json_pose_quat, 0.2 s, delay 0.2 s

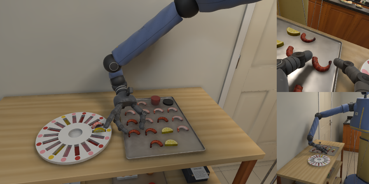R 622 -173 44, -68 60 -42, 60 79 17, 93, tips 0 -35 175, 15 125 156, -15 37 178. Base. Camera 343 381 567, 37 -79 -49, -89 -45 3
{"arm": {"position": [0.622, -0.173, 0.044], "rotation": [0.484, -0.226, -0.812, -0.237], "gripper": 0.093, "thumb": [0.000, -0.035, 0.175], "index": [0.015, 0.125, 0.156], "middle": [-0.015, 0.037, 0.178]}, "base": [0.000, 0.000, 0.000]}

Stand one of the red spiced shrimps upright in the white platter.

{"arm": {"position": [0.621, -0.173, 0.035], "rotation": [0.490, -0.208, -0.816, -0.226]}}
